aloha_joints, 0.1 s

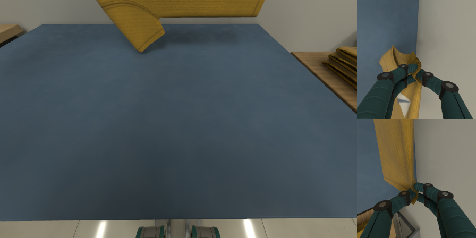R joints 93 64 -57 98 67 -80 55, 615 -211 373, 68 2 -73, 73 0 68, 0, tips 0 -9 145, 12 3 147, -12 4 146. L joints 99 67 -66 98 -110 76 56, 616 224 369, 68 1 -74, 74 1 68, 0, tips 0 8 145, 12 -5 146, -12 -6 146. Torso joints 483. Base. Head 0 55. Camera 180 0 228, 57 0 -82, 0 -100 0
[1.721, 1.174, -1.153, 1.706, -1.917, 1.325, 0.977, 0.00, 0.000, 0.008, 0.145, 0.012, -0.005, 0.146, -0.012, -0.006, 0.146, 1.625, 1.116, -0.990, 1.706, 1.165, -1.403, 0.952, 0.00, 0.000, -0.009, 0.145, 0.012, 0.003, 0.147, -0.012, 0.004, 0.146, 0.483, 0.000, 0.000, 0.000, 0.000, 0.960]

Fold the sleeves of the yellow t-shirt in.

[1.701, 1.214, -1.146, 1.802, -1.911, 1.344, 1.029, 0.00, 0.000, -0.021, 0.127, 0.012, 0.017, 0.134, -0.012, 0.017, 0.134, 1.597, 1.154, -0.978, 1.798, 1.179, -1.427, 1.000, 0.00, 0.000, 0.021, 0.127, 0.012, -0.021, 0.133, -0.012, -0.018, 0.133, 0.483, 0.000, 0.000, 0.000, -0.001, 0.959]
